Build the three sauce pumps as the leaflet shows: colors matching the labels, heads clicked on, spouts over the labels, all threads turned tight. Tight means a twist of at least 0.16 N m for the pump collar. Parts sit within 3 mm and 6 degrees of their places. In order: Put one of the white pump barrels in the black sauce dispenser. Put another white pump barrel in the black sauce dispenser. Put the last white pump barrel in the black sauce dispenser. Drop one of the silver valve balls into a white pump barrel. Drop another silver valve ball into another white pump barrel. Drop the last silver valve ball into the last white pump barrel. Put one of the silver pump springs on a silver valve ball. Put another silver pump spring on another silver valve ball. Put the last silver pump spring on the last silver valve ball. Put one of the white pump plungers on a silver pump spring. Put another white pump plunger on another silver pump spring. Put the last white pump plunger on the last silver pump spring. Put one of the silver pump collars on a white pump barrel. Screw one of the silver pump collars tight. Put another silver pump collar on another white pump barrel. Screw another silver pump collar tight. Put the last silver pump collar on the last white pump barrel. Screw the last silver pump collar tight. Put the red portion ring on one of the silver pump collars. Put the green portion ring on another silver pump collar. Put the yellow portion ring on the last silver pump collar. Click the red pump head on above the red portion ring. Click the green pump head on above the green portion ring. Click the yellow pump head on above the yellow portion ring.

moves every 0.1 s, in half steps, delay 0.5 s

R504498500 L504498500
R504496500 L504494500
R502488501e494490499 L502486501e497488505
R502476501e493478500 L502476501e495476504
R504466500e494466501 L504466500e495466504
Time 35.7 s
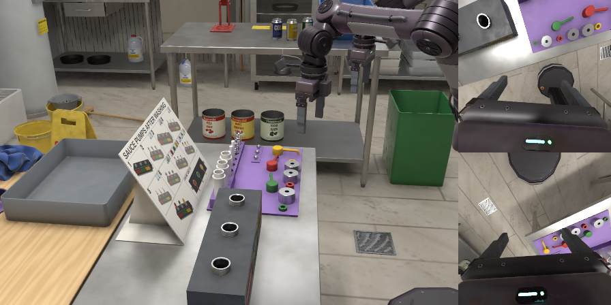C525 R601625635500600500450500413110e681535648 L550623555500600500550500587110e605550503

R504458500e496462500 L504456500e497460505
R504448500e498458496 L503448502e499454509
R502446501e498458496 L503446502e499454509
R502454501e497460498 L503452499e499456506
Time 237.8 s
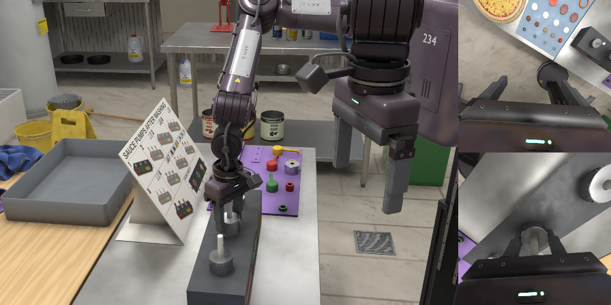C525 R497664498499600500425499434049e516550556 L542575389500600500469500595110e618502396

R501498503500604500500
R498498503500604500500
R498498503500604500500
R497498505500604500500e503520507
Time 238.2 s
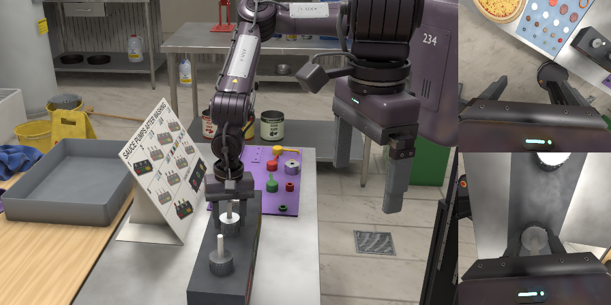C525 R497664499500600500401500516049e516556560 L543575389500600500469500595110e618502396

R497498505499604502500
R495498504499604502500
R494498506499604502500
R496498507499606502500
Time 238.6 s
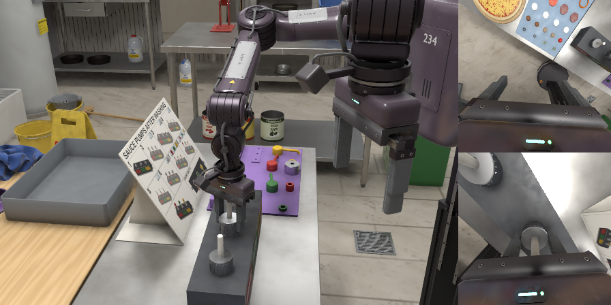C525 R498664498500600500442500581049e516562562 L543575389500600500469500595110e618502396

R495498508499606502500e502516504
R495498508499604502500e502510501
R495496508499604502500e499500497
R495496511501604503500e499500497
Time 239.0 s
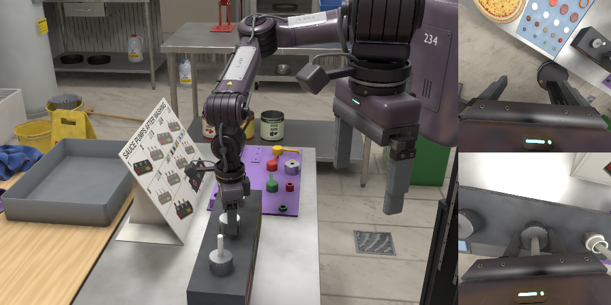C525 R498664498500600500506500600049e517568564 L543575389500600500469500595110e618502396

R495496511501604503500e499500497
R497496512502604501500e499498497
R497496512502604501500e499496497
R499496513502604501500e499498497
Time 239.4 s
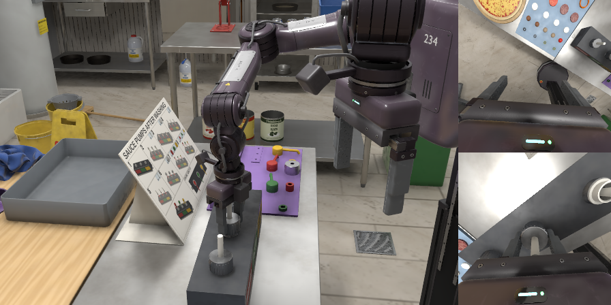C525 R497664497500600500576500565049e517570564 L542575389500600500469500595110e618502396

R500496512502604501500e501504498
R502496513502604501500e499498494
R502496513502604501500e499498494
R503496511502604501500e499496494
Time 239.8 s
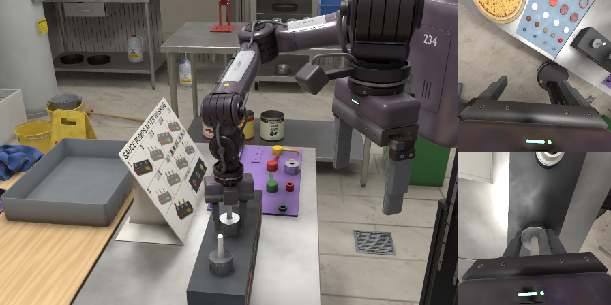C525 R497664497500600500600500493049e517570565 L542575389500600500469500595110e618502396

R503496511502604501500e499498494
R503494511503596499500 L504498505
R504494509501560498500
R504494509500522500500
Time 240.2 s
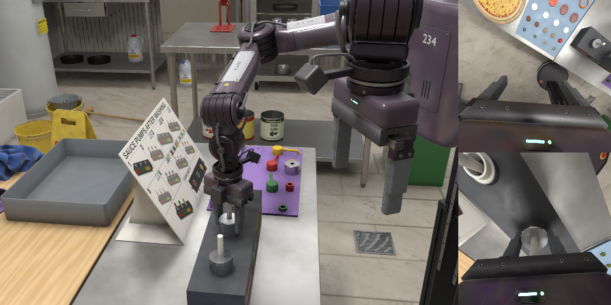C525 R497665498500600499565500424049e517570565 L542575389500600500469500595110e618502396

hold
hold
R505494508501498498512
hold
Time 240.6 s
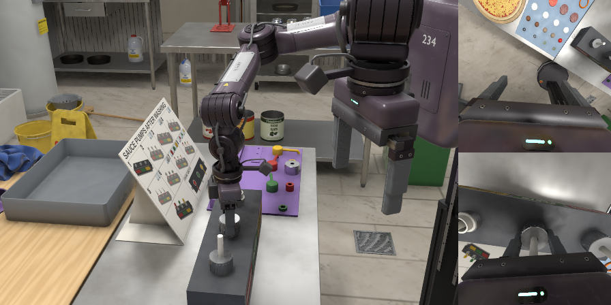C525 R496665498500600500505500400049e518572565 L542575389500600500469500595110e618503396

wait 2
R503494507500498500500
hold
R502500501500492500500
R501500498500456500500
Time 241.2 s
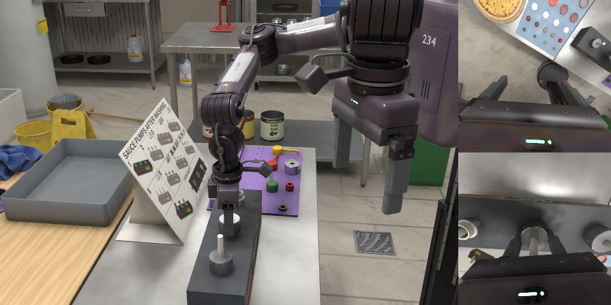C525 R496665498500600500503500400053e518572565 L542575389500600500469500595110e618503396

R503500499500416500500
R502498501500400500500e495476490
R502498504500396500500
R502496504500396500500
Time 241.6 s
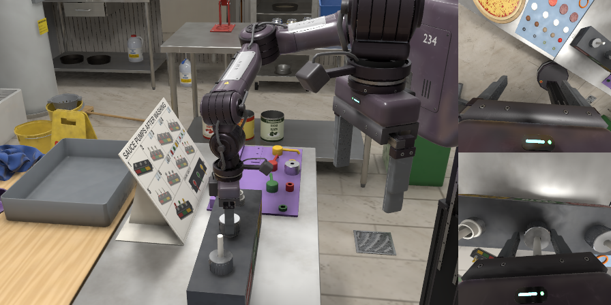C525 R497664499500600500510500401061e518572566 L542575390500600500469500595110e618503396

R502498501500396500500
R502500501500396500500e497476486
R502500501500396500500
R501498503500396500500
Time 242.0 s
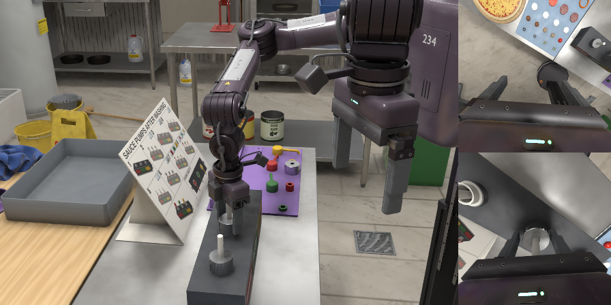C525 R497664499500600500576500435061e517567564 L542575389500600500469500595110e618503396

R503498502500396500500e496476483
R503498502500396500500
R502498504500396500500
R501498503500398500500
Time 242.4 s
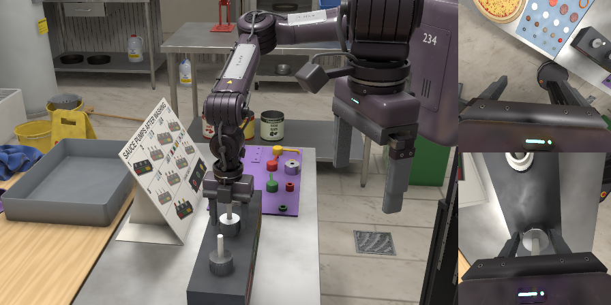C525 R497664499500600500600500498061e516562562 L542575389500600500469500595110e618502396

R502498501500398500500e499472478
R502498501500396500500
R501498503500396500500
R502500504500396500500e500488488
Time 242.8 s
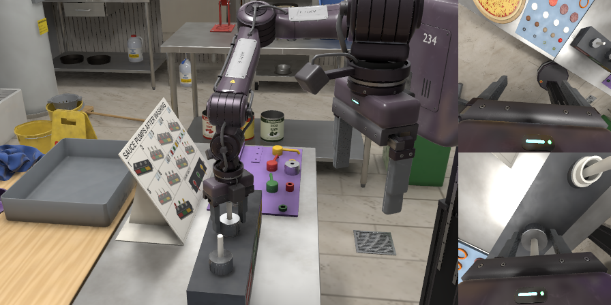C525 R497664499500600500564500577061e516557560 L542575389500600500469500595110e618502396

R502498504498396499500e500494496
R502498501498396499500e500498496
R501500503500396500500e499504497
R501498503500396500500e499504497
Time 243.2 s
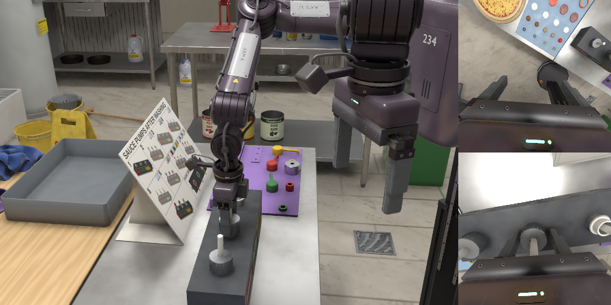C525 R497664499500600501491499600061e516551556 L542575389500600500469500595110e618503396

R501498503500396500500e499504497
R502498501500396500500e499506497
R501500503500396500500
R502500504500398500500e499504497
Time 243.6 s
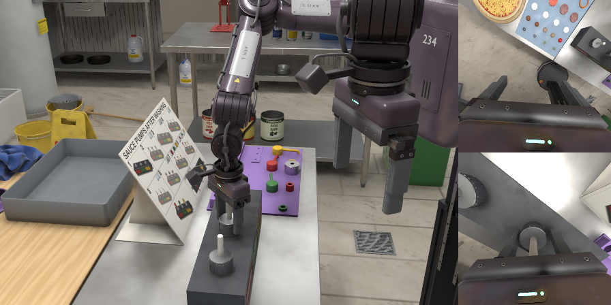C525 R497664499500600500423500563061e516550556 L542575389500600500469500595110e618503396

R502498501500396500500
R501498503500396500500e499504497
R501498503500404500500
R502500504500440500500
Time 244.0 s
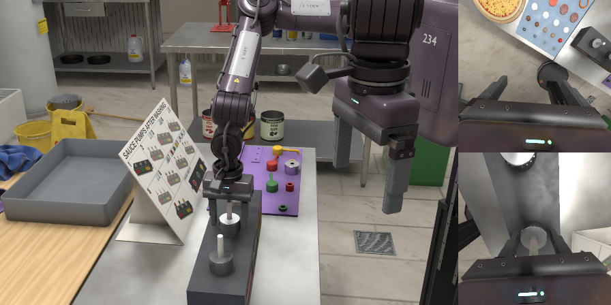C525 R497664499500600501401500489061e516550556 L542575389500600500469500595110e618503396

hold
hold
R502498501498500499481
hold
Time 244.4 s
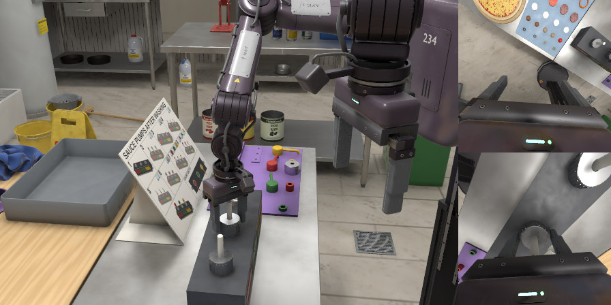C525 R497664499500600501432500426061e516549556 L542575389500600500469500595110e618502396

hold
hold
hold
hold
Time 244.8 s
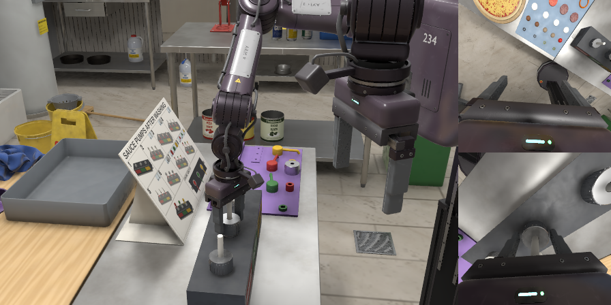C525 R497664499500600500435500424061e516549555 L542575389500600500469500595110e618502396

hold
hold
R504500505502508501500
R504500505502544501490
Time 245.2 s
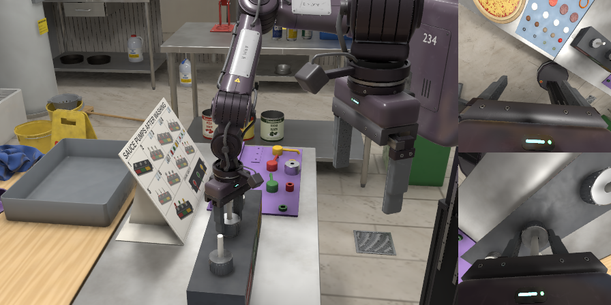C525 R496664498500600500435500424050e516549555 L542575389500600500469500595110e618502396

R504500505500584500500
R502500504500602500500
R502500504500604500500
R501498503498604499500
R501498503498604499500
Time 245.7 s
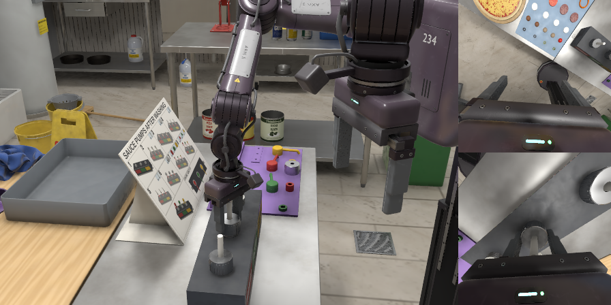C525 R497664498499600500430500428050e516550556 L542575389500600500469500595110e618502396

R501498503500604500500
R498498503500604500500
R498498503500604500500e503520507
R498498503499604502500
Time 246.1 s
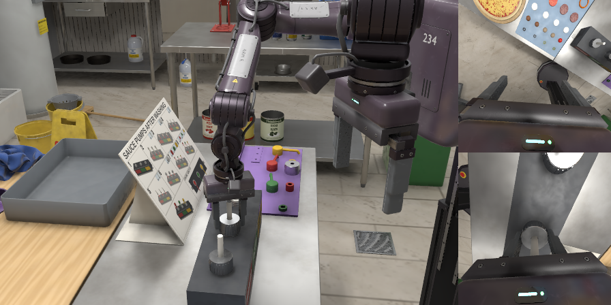C525 R497664499500600500400500505050e516556560 L543575389500600500469500595110e618502396

R495498504499604502500
R495498504499604502500
R494498506499604502500
R496498507499604502500
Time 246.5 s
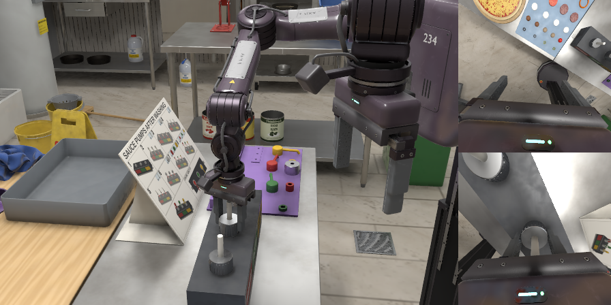C525 R497664498500600500433500574050e516562562 L543575389500600500469500595110e618502396

R495496508499606502500e502518501
R495496508499606502500e500508500
R495496508501604503500e499498497
R495496511502604501500e501504498
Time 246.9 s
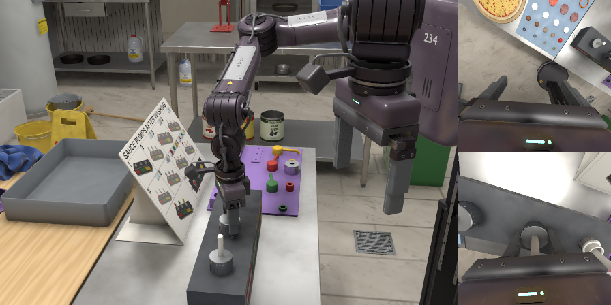C525 R498664498500600500505500600050e517568564 L543575389500600500469500595110e618502396

R495496511502604501500e499496497
R497496512502604501500e499498497
R498496511502604501500e499496494
R500496512502604501500e499496494
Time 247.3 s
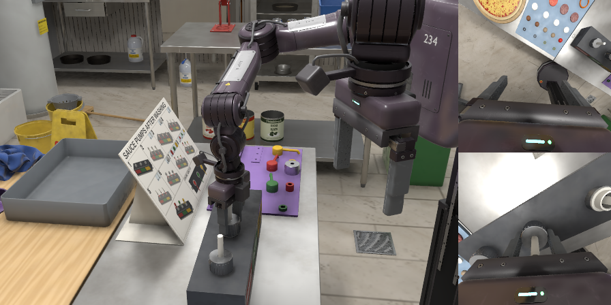C525 R497664497500600500575500566050e517570565 L542575389500600500469500595110e618502396

R500496512502604501500e500504496
R500496512501604498500e499498494
R501496510501606498500e499498494
R501496510501604498500e499496494
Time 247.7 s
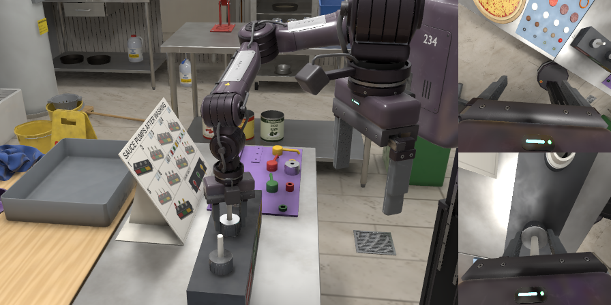C525 R497664497500600499600500494049e517570565 L542575389500600500469500595110e618502396

R503494511501604498500e499498494
R503494511500596500500
R504494509500560500500
hold
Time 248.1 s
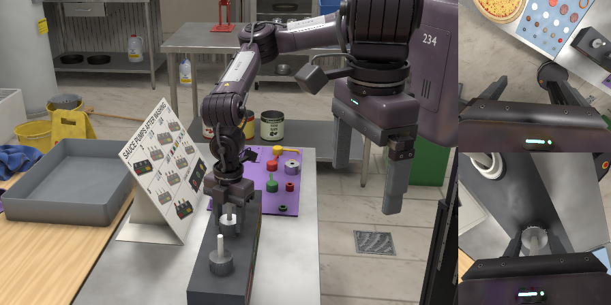C525 R497665498500600500565500424049e517570565 L542575389500600500469500595110e618503396

hold
R502494508500500500500
hold
R502494508501500498512
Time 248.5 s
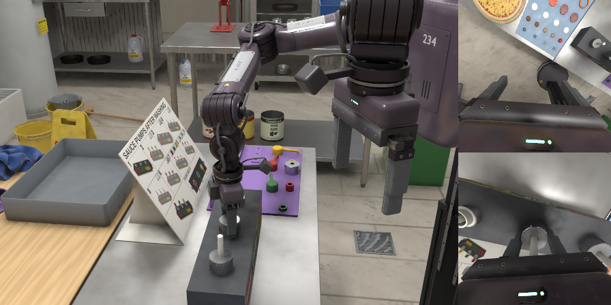C525 R497665498499600500509500400049e518572565 L542575389500600500469500595110e618503396

hold
R502494508500498500500
hold
hold
hold
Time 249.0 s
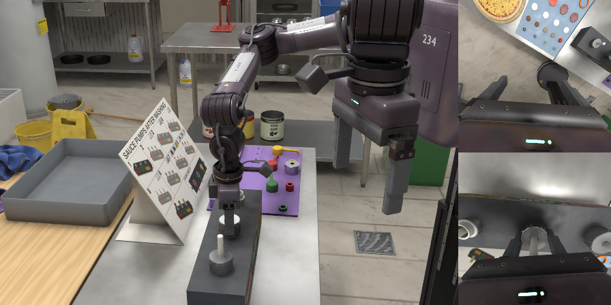C525 R497665498500600500504500400049e518572565 L542575389500600500469500595110e618503396

R503498502500492500500
R503500499500456500500
R501500498500416500500
R500498500500398500500e495478490
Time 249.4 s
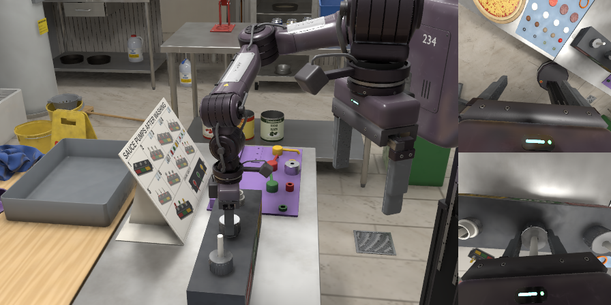C525 R497664499500600500504500400061e518572566 L542575389500600500469500595110e618503396

R503498502500396500500
R503498502500396500500
R501498503500396500500e495476485
R501498503500398500500
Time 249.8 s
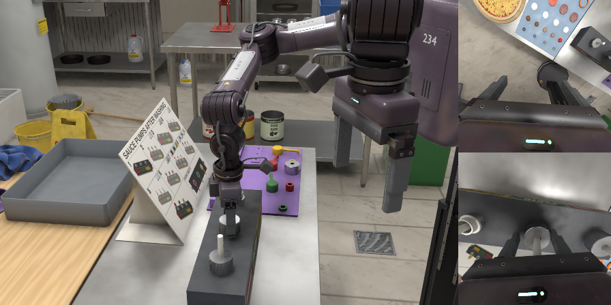C525 R497664499500600500527500404061e517570565 L542575390500600500469500595110e618503396

R502498501500398500500
R503500502500396500500
R503498502500396500500e496476483
R501498503500396500500
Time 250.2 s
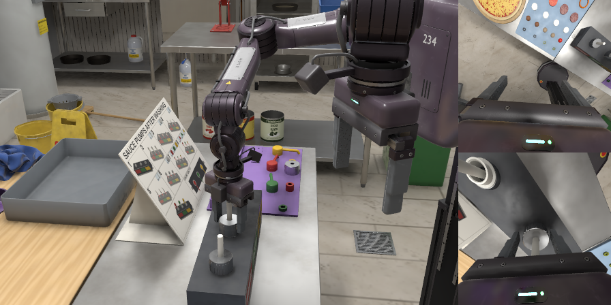C525 R497664499500600500588500452061e516565563 L542575389500600500469500595110e618503396

R501498503500396500500
R502498504500396500500e499472483
R502498501500396500500
R502498501500396500500
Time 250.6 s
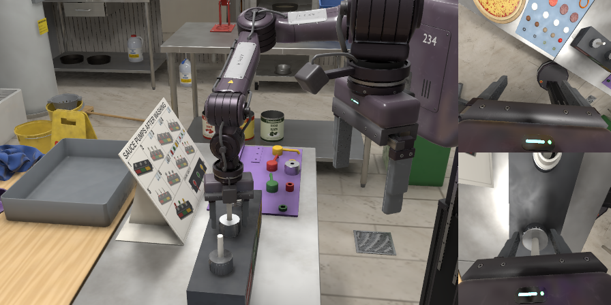C525 R497664499500600500596500528061e516560562 L542575389500600500469500595110e618503396

R501498503500398500500
R502500504500398500500
R503498502500396500500e500492493
R501498503500396500500e499502497
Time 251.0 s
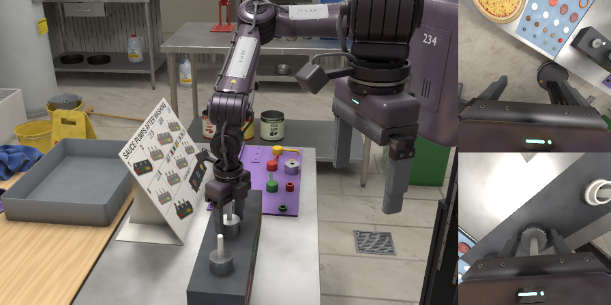C525 R497664499500600500547500588061e516554558 L542575389500600500469500595110e618503396

R501500503500398500500e499504497
R501500503500396500500e499506497
R502498501500396500500e499508502
R501498503500396500500e499506497
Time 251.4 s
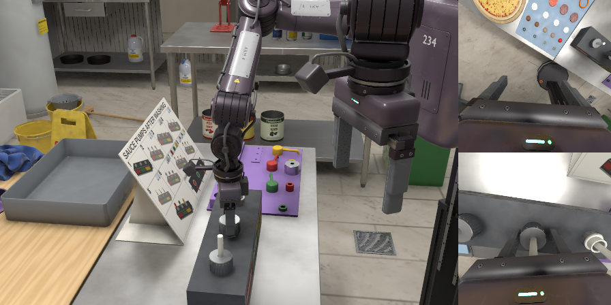C525 R497664499500600500461500592061e516550556 L542575389500600500469500595110e618503396

R501498503500396500500e500496493
R503498502498396499500e500500496
R503500502500396500500e500500496
R501498503500396500500e499504497
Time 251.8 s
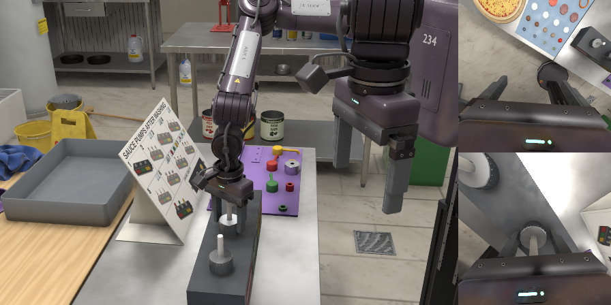C525 R497664499500600500411499547061e516551556 L542575389500600500469500595110e618503396

R501498503500404500500
R502500504500442500500
R502498501500480500500
R502498501
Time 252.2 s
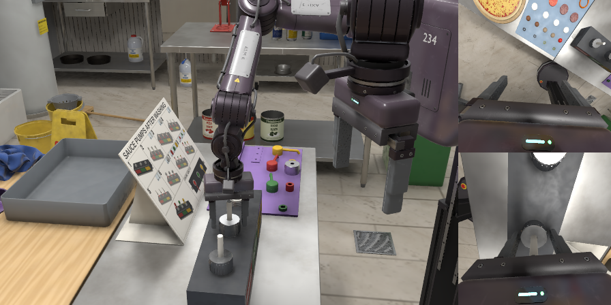C525 R497664499500600500408500461061e516550556 L542575389500600500469500595110e618503396

R502500504500500500481
R502500504
hold
hold
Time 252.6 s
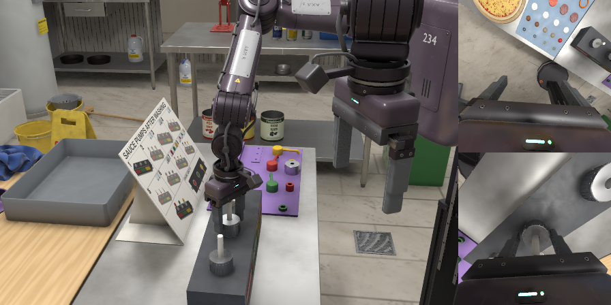C525 R497664499500600500435500424061e516549555 L542575389500600500469500595110e618502396

hold
hold
R504498505500506500500
R504498505500544500500
R504498505500586500490
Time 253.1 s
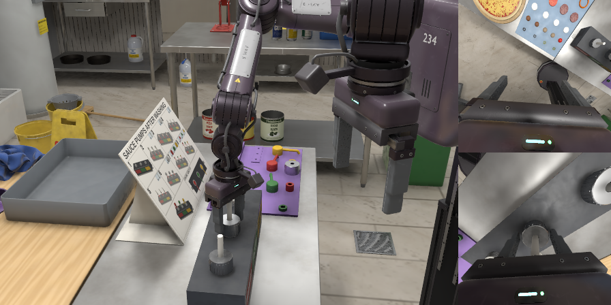C525 R497664499500600500435500424056e516549555 L542575389500600500469500595110e618502396

R502498504500604500500
R502498504500606500500
R501498503500606500500
R501498503500606500500
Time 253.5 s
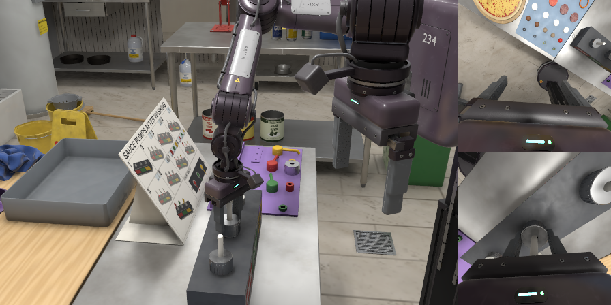C525 R497664498499600500426500433050e516550556 L542575389500600500469500595110e618502396

R499498502500608500500
R499498502500608500500
R498498503499606502500e501520506
R496498502499606502500
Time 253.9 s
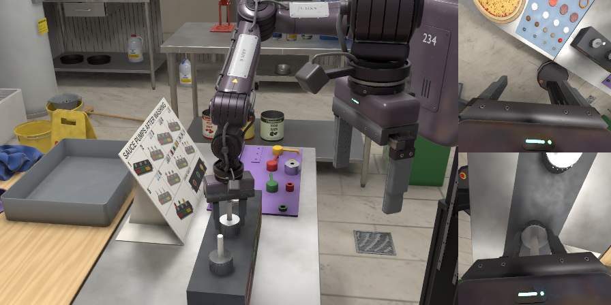C525 R497664499500600500400500506050e516556560 L543575389500600500469500595110e618502396

R495496504499606502500
R494496506499606502500
R494496506499608502500
R493496507499608502500
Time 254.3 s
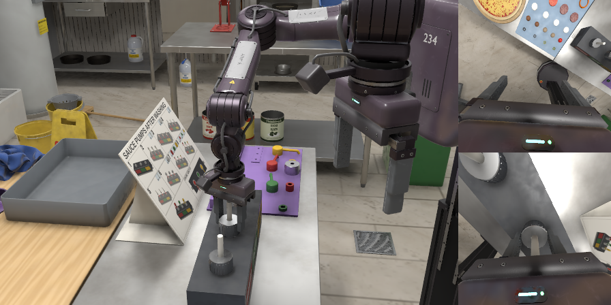C525 R498664498500600501436500577050e516562562 L543575389500600500469500595110e618503396

R495496508501608503500
R495496508501606503500e501504498
R495496511502606501500e499494494
R495496511502606501500e499498494
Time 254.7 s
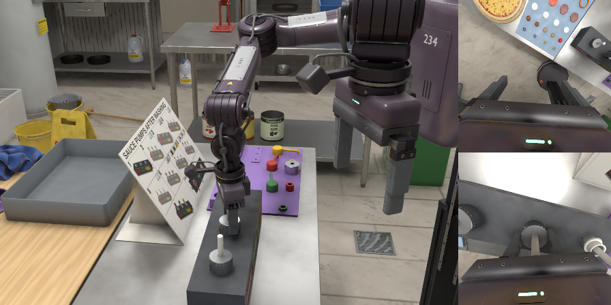C525 R498664498501600500511500599050e517568564 L543575389500600500469500595110e618503396

R498496511502608501500e499498494
R498496511502608501500e499500494
R500496512502606501500e499496494
R500496512502606501500e499498494
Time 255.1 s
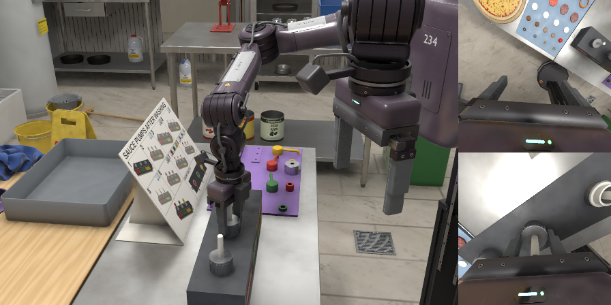C525 R497664497500600499579500561050e517570565 L542575389500600500469500595110e618502396

R500496512503606499500e499494494
R502494513501608498500e499500494
R502494513501608498500e499498494
R499494509500604500490e499498494
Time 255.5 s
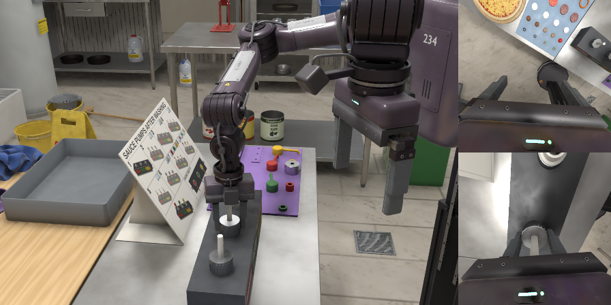C525 R497665497500600499600500494049e517570565 L542575389500600500469500595110e618502396

R494496506500568500490
hold
hold
R496498507
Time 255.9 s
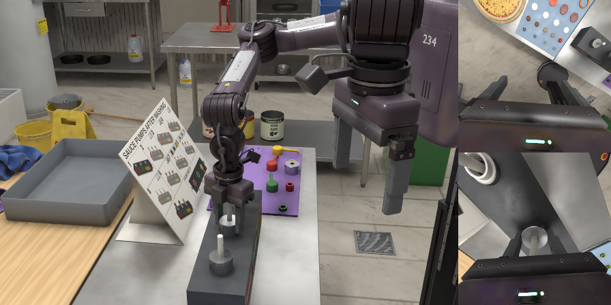C525 R497665498500600500567500426051e517570565 L542575389500600500469500595110e618503396

hold
R496498507501504503500
hold
hold
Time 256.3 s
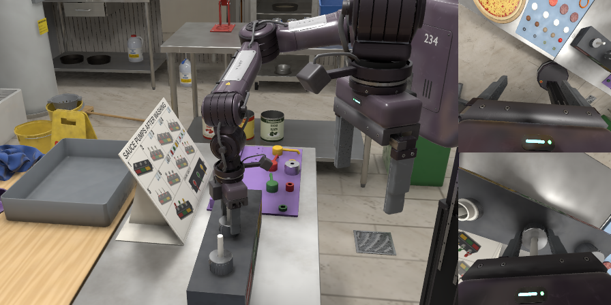C525 R498664498501600500535500406050e517570565 L543575389500600500469500595110e618503396

R496498507502504501514
hold
hold
R496498507501504503500
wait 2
R503488499500500500503
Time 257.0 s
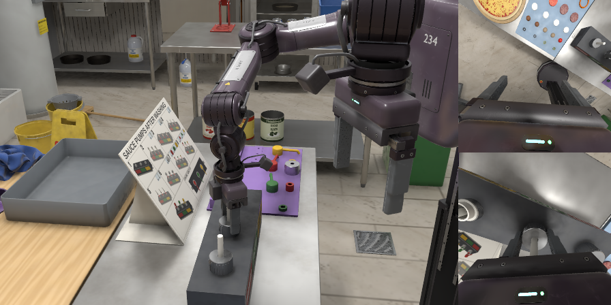C525 R498664498501600500534500406050e517570565 L543575389500600500469500595110e618503396

R502472501e497482498
R502446504e494456501
R502418504500498500500e495424504
R509408520500494500500e500408514
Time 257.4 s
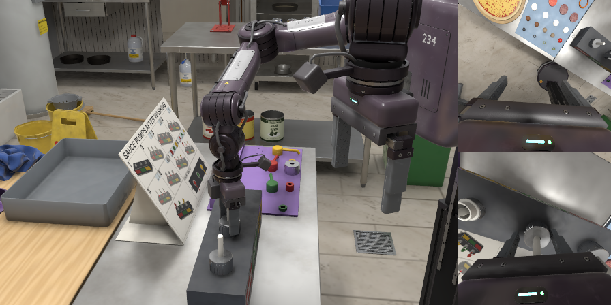C525 R497664499500600500532500405064e517570565 L542575390500600500469500595110e618503396

R519416545500486500500e510406537
R529438570500478500500e521418560
R538468590501470498500e529450575
R540494598501468498500e533484584
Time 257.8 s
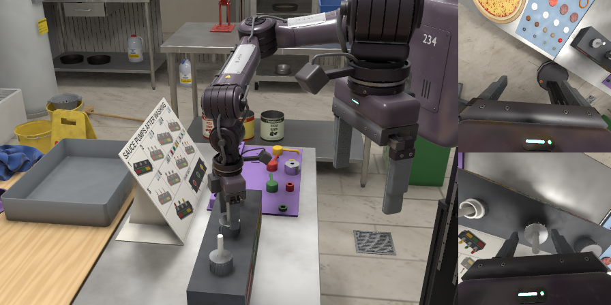C525 R497656499500600500532500405067e516560566 L542575389500600500469500595110e618502396

R540510598500468500500e538504587
R540520598500466500500e543514583
R540528595501466498500e549526584
R539532593501468498500
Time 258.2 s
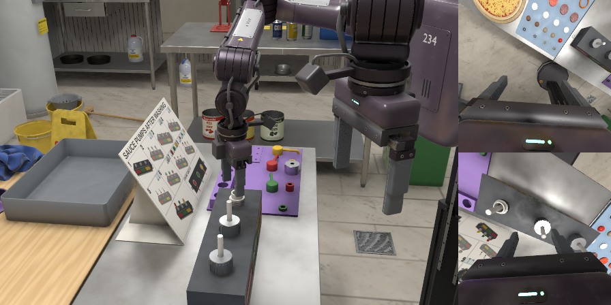C525 R503640512499600500547500412067e521543579 L543575389500600500469500595110e618503396

R541536594500470500500
R539536593500470500500
R540538591500468500500
R540538591502468501500
